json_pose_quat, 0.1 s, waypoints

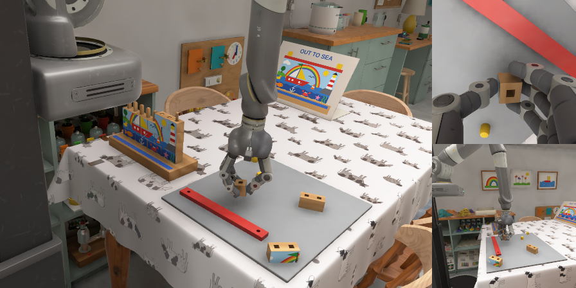R 470 -113 64, -1 2 -100, -53 85 2, 24, tips 0 -19 173, 30 14 175, 0 29 179, -30 15 175. Base. Camera -275 -646 612, 68 59 -43, 68 -73 8
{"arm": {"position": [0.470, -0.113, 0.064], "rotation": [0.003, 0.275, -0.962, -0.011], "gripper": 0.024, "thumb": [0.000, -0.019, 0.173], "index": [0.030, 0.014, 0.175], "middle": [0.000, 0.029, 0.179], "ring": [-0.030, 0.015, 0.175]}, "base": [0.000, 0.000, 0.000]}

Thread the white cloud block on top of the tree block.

{"arm": {"position": [0.518, 0.002, 0.136], "rotation": [-0.001, 0.066, -0.998, -0.013], "gripper": 0.011, "thumb": [0.000, -0.023, 0.175], "index": [0.030, 0.021, 0.177], "middle": [0.000, 0.018, 0.177], "ring": [-0.030, 0.022, 0.177]}, "base": [0.000, 0.000, 0.001]}
